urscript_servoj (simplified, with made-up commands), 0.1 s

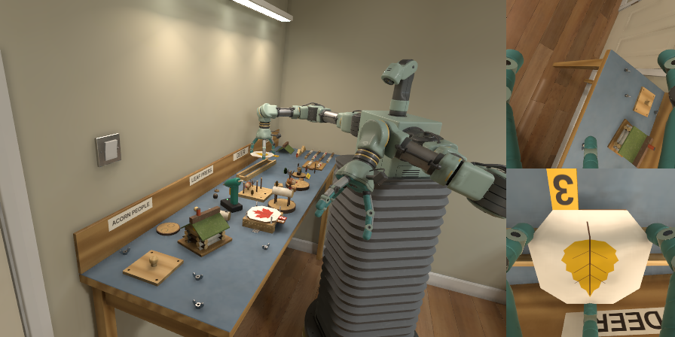R joints 87 79 -88 81 125 -110 15, 420 -589 110, -1 0 -100, 92 39 0, 127, tips 0 -72 148, 61 35 148, -63 36 148. L joints 80 81 -60 128 104 -120 -67, 452 470 250, 52 33 -79, 67 41 62, 142, tips 0 82 147, 71 -41 147, -71 -41 147. Torso joints 388. Base. Camera 777 1127 597, -17 -93 -31, -99 16 5
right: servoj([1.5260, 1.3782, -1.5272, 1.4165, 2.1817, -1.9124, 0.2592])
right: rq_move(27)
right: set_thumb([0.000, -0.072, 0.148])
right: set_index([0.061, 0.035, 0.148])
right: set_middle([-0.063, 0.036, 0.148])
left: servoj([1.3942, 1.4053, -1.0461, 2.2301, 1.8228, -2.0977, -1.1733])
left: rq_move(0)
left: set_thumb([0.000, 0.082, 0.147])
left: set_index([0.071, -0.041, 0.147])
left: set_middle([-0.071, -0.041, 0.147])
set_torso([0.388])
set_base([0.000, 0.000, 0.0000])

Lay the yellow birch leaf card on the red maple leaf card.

right: servoj([1.5264, 1.3771, -1.5274, 1.4167, 2.1817, -1.9131, 0.2600])
right: rq_move(54)
right: set_thumb([0.000, -0.063, 0.149])
right: set_index([0.047, 0.028, 0.150])
right: set_middle([-0.048, 0.028, 0.150])
left: servoj([1.3932, 1.4064, -1.0458, 2.2293, 1.8214, -2.0953, -1.1756])
set_base([0.000, 0.001, -0.0021])
